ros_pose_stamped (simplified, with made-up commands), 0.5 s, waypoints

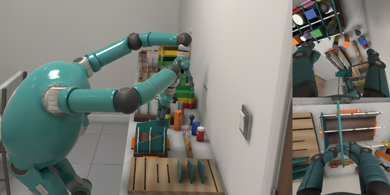R 498 -130 126, -17 11 -98, 2 99 10, 0, tips 0 -7 144, 12 8 146, -12 8 146. L 599 166 202, -8 -16 -98, 86 -51 1, 126, tips 0 75 145, 12 -74 147, -12 -74 146. Base. Camera 437 -1618 754, 0 94 -33, 100 1 2
right_pose: {position: {x: 0.4976, y: -0.1298, z: 0.1261}, orientation: {x: -0.006, y: -0.995, z: -0.053, w: 0.088}}
right_gripper: {position: 0.0000}
right_thumb: {thumb_x: 0.0000, thumb_y: -0.0066, thumb_z: 0.1444}
right_index: {index_x: 0.0115, index_y: 0.0084, index_z: 0.1460}
right_middle: {middle_x: -0.0115, middle_y: 0.0084, middle_z: 0.1462}
left_pose: {position: {x: 0.5989, y: 0.1663, z: 0.2020}, orientation: {x: 0.864, y: 0.495, z: -0.076, w: 0.047}}
left_gripper: {position: 0.1261}
left_thumb: {thumb_x: 0.0000, thumb_y: 0.0754, thumb_z: 0.1455}
left_index: {index_x: 0.0115, index_y: -0.0735, index_z: 0.1465}
left_middle: {middle_x: -0.0115, middle_y: -0.0742, middle_z: 0.1465}
base: {forward: 0.0000, left: 0.0000, turn_left: 0.000}

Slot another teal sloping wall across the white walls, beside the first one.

right_pose: {position: {x: 0.4880, y: -0.1305, z: 0.1033}, orientation: {x: -0.001, y: -0.999, z: -0.054, w: 0.006}}
right_gripper: {position: 0.0004}
right_thumb: {thumb_x: 0.0000, thumb_y: 0.0135, thumb_z: 0.1333}
right_index: {index_x: 0.0115, index_y: -0.0099, index_z: 0.1367}
right_middle: {middle_x: -0.0115, middle_y: -0.0086, middle_z: 0.1381}
left_pose: {position: {x: 0.5988, y: 0.1663, z: 0.2021}, orientation: {x: 0.864, y: 0.495, z: -0.075, w: 0.047}}
left_thumb: {thumb_x: 0.0000, thumb_y: 0.0754, thumb_z: 0.1451}
left_index: {index_x: 0.0115, index_y: -0.0739, index_z: 0.1464}
left_middle: {middle_x: -0.0115, middle_y: -0.0741, middle_z: 0.1465}
base: {forward: -0.0001, left: 0.0000, turn_left: 0.000}
